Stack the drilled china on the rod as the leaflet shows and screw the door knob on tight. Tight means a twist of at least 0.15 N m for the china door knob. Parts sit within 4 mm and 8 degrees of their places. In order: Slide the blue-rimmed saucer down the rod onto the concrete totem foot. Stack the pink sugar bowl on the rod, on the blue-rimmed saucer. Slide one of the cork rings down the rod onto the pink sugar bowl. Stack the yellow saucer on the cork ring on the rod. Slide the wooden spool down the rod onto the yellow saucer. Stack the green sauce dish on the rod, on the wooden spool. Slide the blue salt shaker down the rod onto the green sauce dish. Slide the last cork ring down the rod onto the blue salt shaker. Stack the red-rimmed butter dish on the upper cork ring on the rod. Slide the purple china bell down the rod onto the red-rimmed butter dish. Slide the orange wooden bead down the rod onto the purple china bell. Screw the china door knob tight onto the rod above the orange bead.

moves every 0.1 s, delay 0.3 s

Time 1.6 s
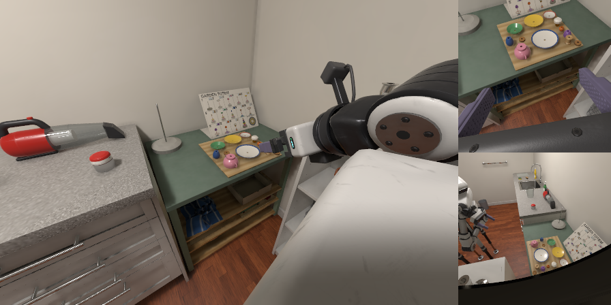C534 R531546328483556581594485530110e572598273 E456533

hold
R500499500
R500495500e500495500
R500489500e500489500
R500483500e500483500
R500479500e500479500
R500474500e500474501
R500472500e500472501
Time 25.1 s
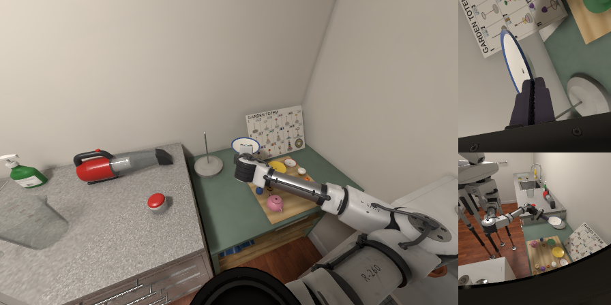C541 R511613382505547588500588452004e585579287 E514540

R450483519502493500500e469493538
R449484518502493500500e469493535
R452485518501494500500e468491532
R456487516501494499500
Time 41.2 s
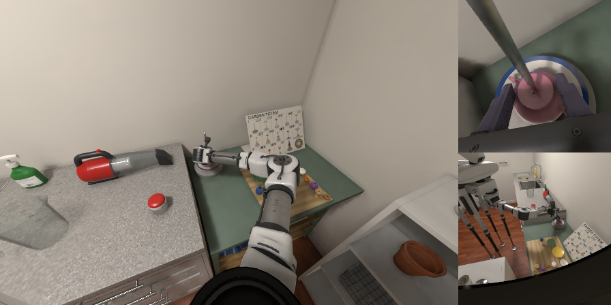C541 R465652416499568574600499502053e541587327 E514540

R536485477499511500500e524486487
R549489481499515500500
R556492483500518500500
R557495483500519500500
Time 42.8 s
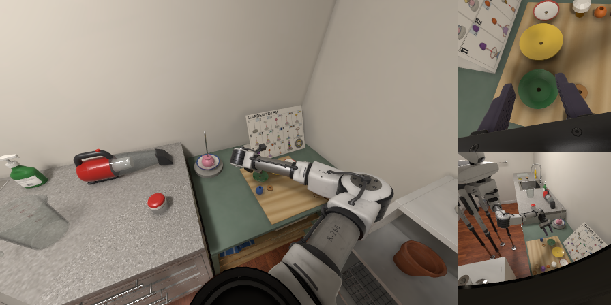C541 R544641386555568549567500425053e577578298 E514540

R555509483500518500500e511503482
R554510482500518500500
R554510483500518499500
R554511483500517499500
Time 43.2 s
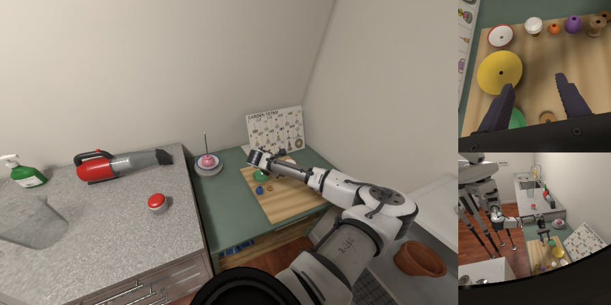C541 R567644380566568533545499411053e582580291 E514540

R554513483500517500500
R553515483500517500500e504508491
R552515483500517500500
R551516483500517500500
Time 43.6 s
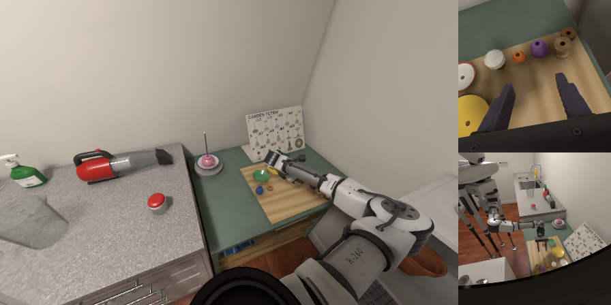C541 R590649373572568516522499402053e586583285 E514540

R549517484500516500500
R545515486500515500500
R535511488500511499500
R524508492500508499500
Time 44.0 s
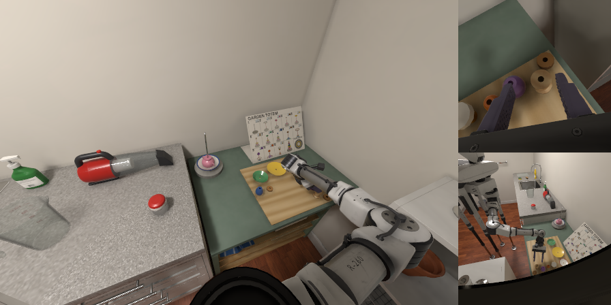C541 R611657367573568498498499400053e586589283 E514540

R512504496
R504501499
R500500500
hold
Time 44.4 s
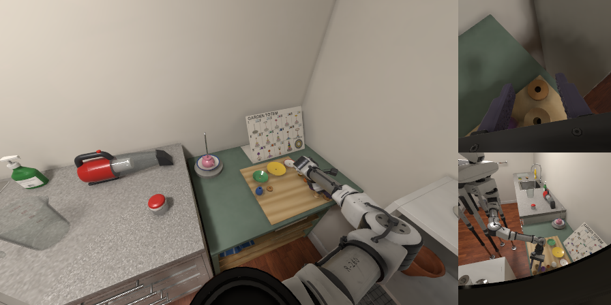C541 R623660363573567488485499401053e586593284 E514540

R500502501
R503509500
R505518500e498507503
R506523499e497509505
R504521500500500500460
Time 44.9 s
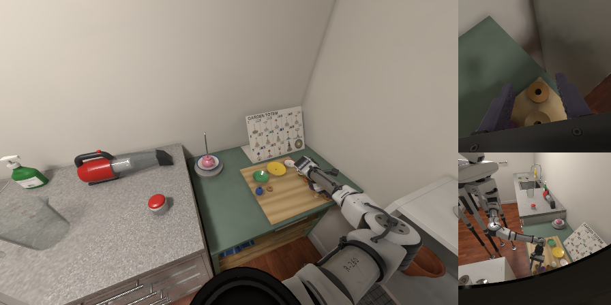C541 R623661364573567489485500401053e586593284 E514540

R502514500500500500460
R500507500500500500460
hold
R500500500500500500460
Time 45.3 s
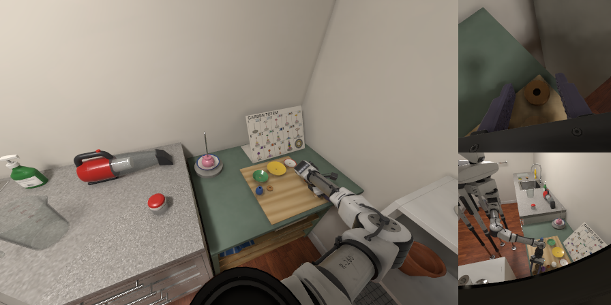C541 R625669363573567489485499401053e584597285 E514540

R500500500501500500490
R500500500500500500490
R500500500500500501490
hold
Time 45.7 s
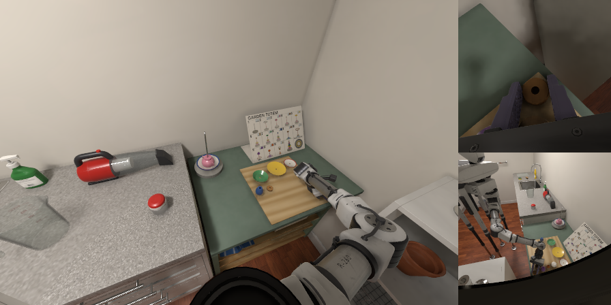C541 R625670364573567489485499401033e584597285 E514540

hold
hold
hold
R500491500
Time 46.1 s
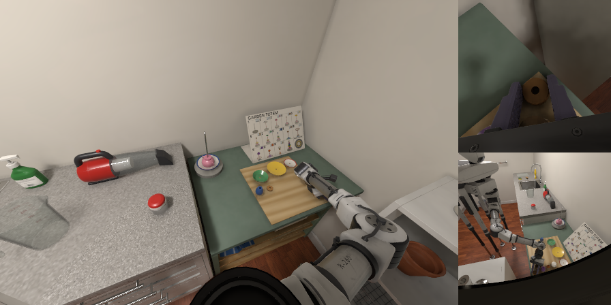C541 R625670364573568489485500401033e584597285 E514540

R499481500
R492470502500498500500
R482466506500494500500
R468469511500489500500
R457476514500485500500e503481497
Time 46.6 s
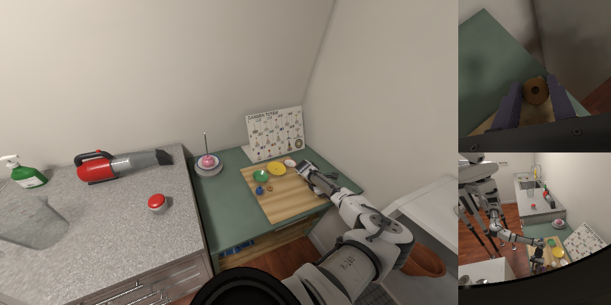C541 R624663364573568490486500401033e585593284 E514540

R449480517500483500500e501482500
R448480517500483500500e499484504
R447480517500483500500e498487506
R448480517500483500500
